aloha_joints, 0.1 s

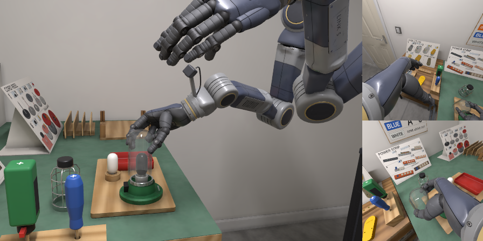R joints 53 11 -80 101 -24 -57 104, 546 -110 200, 57 47 -68, 63 -78 -1, 50, tips 16 12 124, 24 77 125, 6 77 126, -10 42 57, -22 41 51. L joints -61 50 53 125 -35 -91 24, 500 106 423, 42 -47 -78, -80 -60 -7, 96, tips 15 12 123, 21 -106 124, 4 -106 125, -13 -107 122, -28 -104 102. Torso joints 779. Base. Camera 623 548 423, -25 -94 -23, -97 24 5
[-1.059, 0.878, 0.922, 2.174, -0.605, -1.586, 0.420, 1.00, 0.015, 0.012, 0.123, 0.021, -0.106, 0.124, 0.004, -0.106, 0.125, -0.013, -0.107, 0.122, -0.028, -0.104, 0.102, 0.928, 0.197, -1.391, 1.769, -0.420, -1.001, 1.814, 0.52, 0.016, 0.012, 0.124, 0.024, 0.077, 0.125, 0.006, 0.077, 0.126, -0.010, 0.042, 0.057, -0.022, 0.041, 0.051, 0.779, 0.000, 0.000, 0.000]

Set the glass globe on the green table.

[-1.058, 0.879, 0.922, 2.175, -0.604, -1.587, 0.419, 1.00, 0.015, 0.012, 0.123, 0.021, -0.106, 0.124, 0.004, -0.106, 0.125, -0.013, -0.107, 0.122, -0.028, -0.104, 0.102, 0.706, 0.215, -1.335, 1.589, -0.616, -1.015, 2.127, 0.37, 0.017, 0.031, 0.122, 0.023, 0.069, 0.124, 0.006, 0.067, 0.123, -0.010, 0.043, 0.056, -0.021, 0.041, 0.052, 0.779, 0.000, 0.000, 0.000]
